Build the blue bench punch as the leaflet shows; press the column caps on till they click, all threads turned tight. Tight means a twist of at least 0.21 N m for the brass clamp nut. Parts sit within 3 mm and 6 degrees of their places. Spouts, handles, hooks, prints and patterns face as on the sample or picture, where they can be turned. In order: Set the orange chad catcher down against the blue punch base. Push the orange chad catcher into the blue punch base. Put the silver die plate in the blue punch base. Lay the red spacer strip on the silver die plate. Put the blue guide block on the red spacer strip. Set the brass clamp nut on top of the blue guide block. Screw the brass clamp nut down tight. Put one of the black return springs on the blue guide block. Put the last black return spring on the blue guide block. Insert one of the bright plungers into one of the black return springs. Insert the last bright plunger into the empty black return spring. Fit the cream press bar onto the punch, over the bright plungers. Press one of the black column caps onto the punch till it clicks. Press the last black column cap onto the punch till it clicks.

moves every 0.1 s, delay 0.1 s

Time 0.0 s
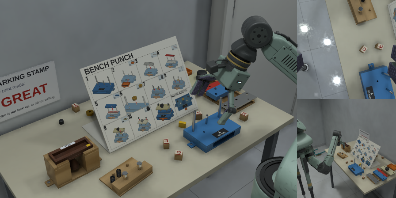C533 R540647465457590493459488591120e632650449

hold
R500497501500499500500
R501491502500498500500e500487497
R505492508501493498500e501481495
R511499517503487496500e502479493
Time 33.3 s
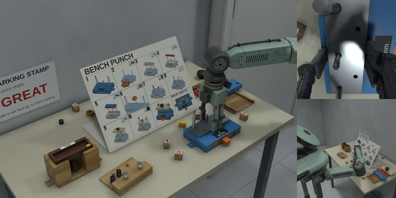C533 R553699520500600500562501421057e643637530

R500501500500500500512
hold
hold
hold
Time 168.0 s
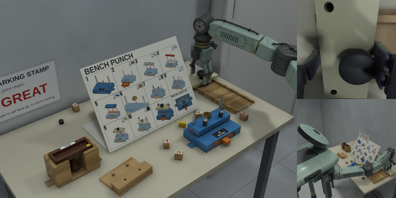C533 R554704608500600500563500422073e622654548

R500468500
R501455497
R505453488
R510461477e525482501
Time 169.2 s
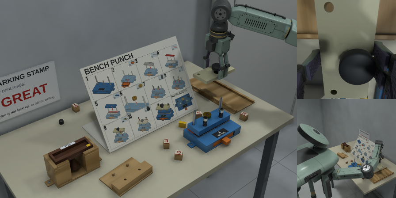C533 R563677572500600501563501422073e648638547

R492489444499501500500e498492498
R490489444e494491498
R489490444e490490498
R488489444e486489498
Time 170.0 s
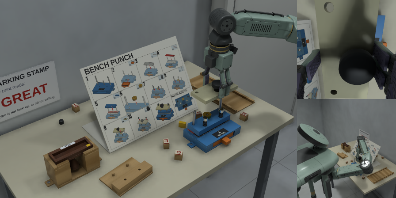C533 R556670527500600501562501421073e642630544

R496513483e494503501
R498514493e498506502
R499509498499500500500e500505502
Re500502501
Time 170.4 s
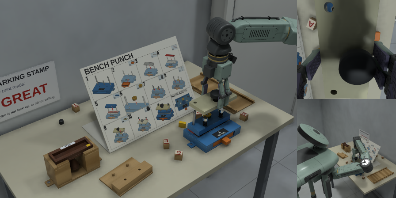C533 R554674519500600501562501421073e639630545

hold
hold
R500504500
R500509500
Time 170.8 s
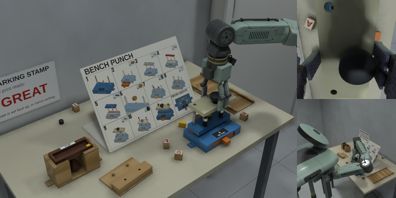C533 R554675519500600500562500421073e639631545

R500510500
R500507500
R500505500
R500504500
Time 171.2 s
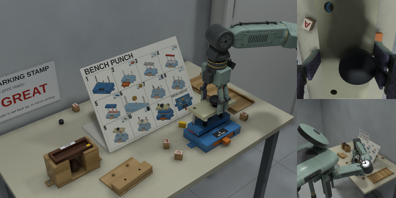C533 R554679519500600500562500422073e639633546

hold
hold
R500499500
R500498500
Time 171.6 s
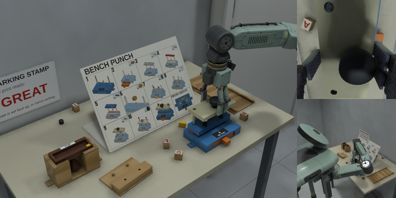C533 R554680519500600501562500422073e639633546

hold
R500499500
R501500500
hold
R501500501
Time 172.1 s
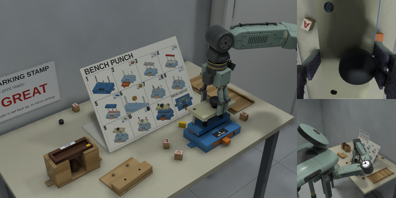C533 R554680519500600500562500422073e639633546

R500500501
R499500501e500497499
R498500500
R498500499
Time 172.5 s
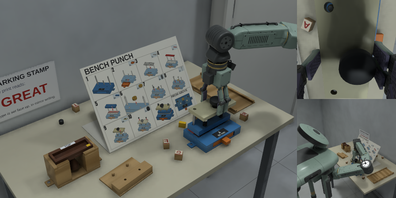C533 R554680519500600500562500422073e639633546

R499500499
R500500499
R501500499
hold
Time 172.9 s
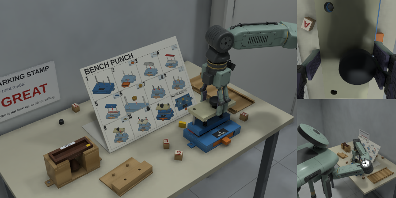C533 R554680519500600501562500422073e639632546

R502500500
R501501500
R500500501
R499499501
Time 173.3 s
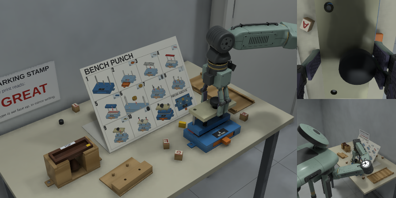C533 R554681518500600500562500422073e639633546

R499499500
hold
hold
hold
R500503501
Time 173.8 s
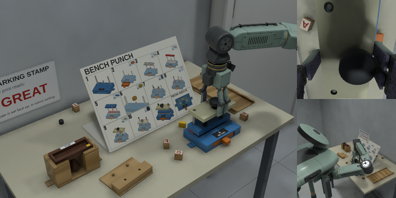C533 R554681518500600500562500422073e639633546

R500507501
R500508501
R500505501
hold
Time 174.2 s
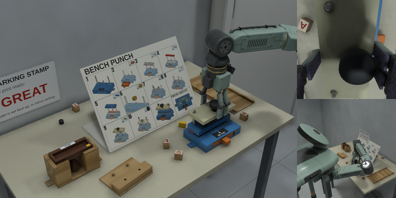C533 R554684519500600500562500422073e639635546

R500501500500500500512
hold
hold
hold
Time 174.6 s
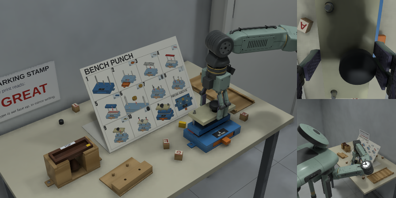C533 R554684519500600500562500422081e639635546

R500500500
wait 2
R500492500
R500483501
R501471504501498500500e500484495
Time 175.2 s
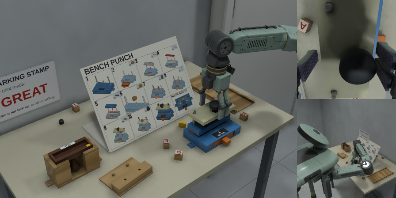C533 R554683519500600500562500422086e639635546

R503464509503495498460e499480493
R506468517505489496460e498483494
R508477525507484494460e498489496
R509489531509480493460e501494498
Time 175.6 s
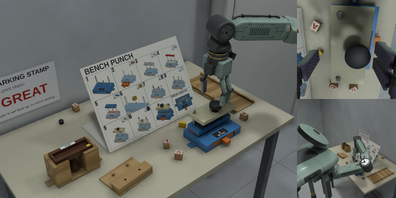C533 R555670522502600504568501427079e639628544

R510496533510479493460e503498499
R511499534510479493500e506498499
R511499534510479494500e509498499
R511499535511479494500e513499499
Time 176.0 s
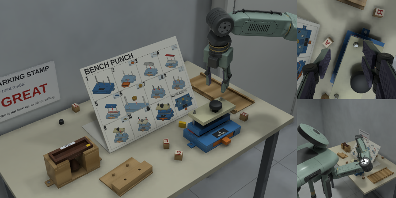C533 R559667535509598518586502449044e640627543

R510499533511480496500e515501499
R508499529511481497500e516501499
R507499525509484497500e516501499
R506499518507488498500
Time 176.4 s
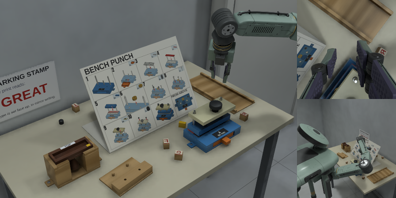C533 R563667549507593535597501476031e646627543

R504500512504492499500
R501500506
R500500502501499500500
hold
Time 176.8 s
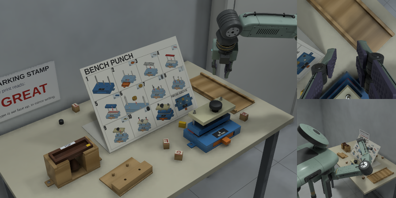C533 R565667554505591541599500489031e650628543

hold
hold
B500501500
B501504500
B502507500
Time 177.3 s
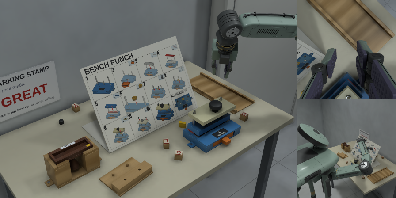C533 R565667554504591542599500489031e650628543

B504510500
B505513500
B506516500
B506520500
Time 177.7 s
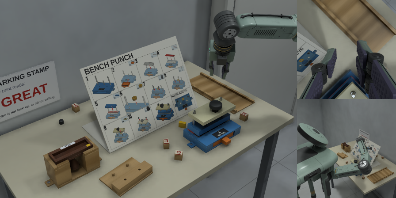C533 R562667552504591542599500489031e647628541

B507522500
B508525500
B509527500
B510530500
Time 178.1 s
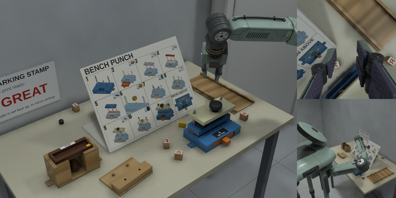C533 R554667547504591542599500489031e639628535

B510532500
B511535500
B512537500
B513538499
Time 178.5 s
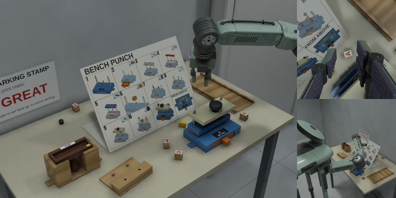C533 R543667539504591542599500489031e628628527

B514540499
B514542500
B514543500
B515545500
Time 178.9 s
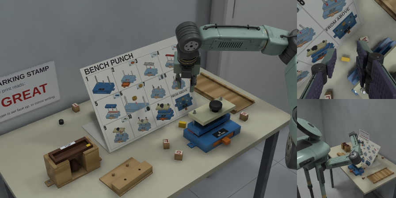C533 R529667529505591542599500488031e614628518

B515546500
B515546500
B516548500
B516548500
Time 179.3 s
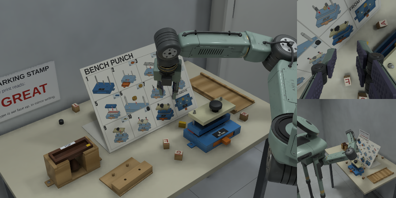C533 R513667518505591542599500488031e598628507

B516549500
B516549499
B516548499
B517549500
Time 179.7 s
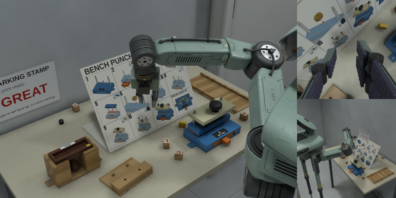C533 R496667506505591542599500488031e581628495

B516549500
B516548500
B515546500
B515546500
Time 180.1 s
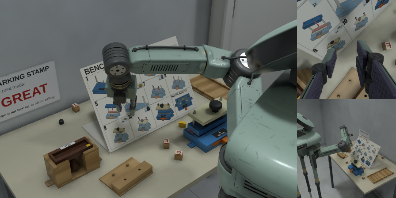C533 R479667494505591542599500488031e564628483

B514544500
B514543500
B514541500
B513539500
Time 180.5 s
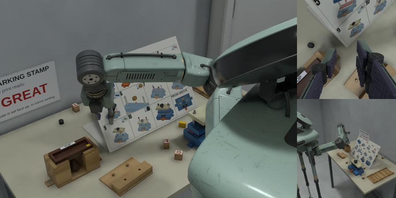C533 R463667484505591542599500488031e548628472

B512537500
B512535499
B511533499
B511532500
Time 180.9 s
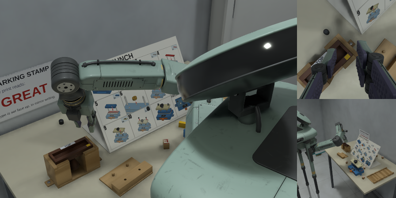C533 R450667474505591542599500488031e535628463

B510529500
B509526500
B508524500
B506521500
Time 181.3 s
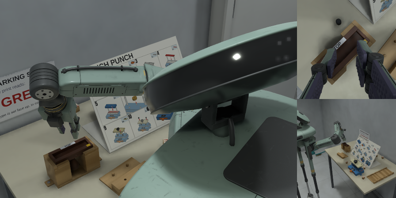C533 R439667467505591542599500488031e524628455

B505518500
B505515500
B505512500
B503509500
